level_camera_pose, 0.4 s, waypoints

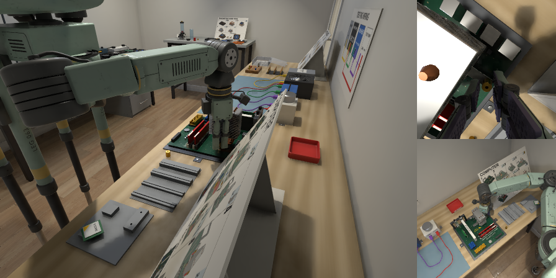R 33 351 587, 2 100 4, 22 4 -98, 19. Base. Camera 410, 0 51 86, 100 -1 0
R508588397502600504522504402019 B500500500

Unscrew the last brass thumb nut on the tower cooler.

R509588397502600505439505421019
